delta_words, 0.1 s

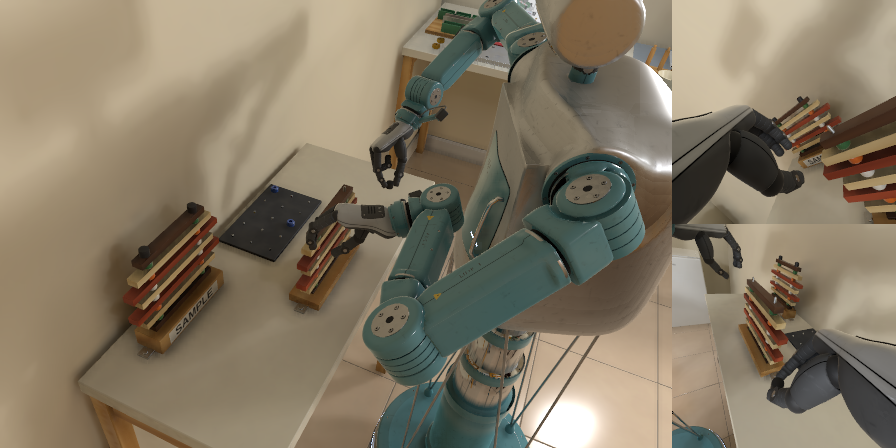R 174 756 1050, 14 87 -47, -96 0 -28, 5, tips 15 33 124, 16 61 125, 6 45 64. L 26 692 752, -54 84 1, 84 53 4, 33, tips 15 -23 124, 21 -71 125, 4 -71 125. Camera 892, 4 65 76, 100 -6 0

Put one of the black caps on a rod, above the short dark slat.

R left 25 up 40 near 22 tipaway 0 close 5t501512496i502488496m500500499 L left 4 down 18 near 34 tipnear 1 ccw 6 tipleft 7 close 1t500500500i500501500
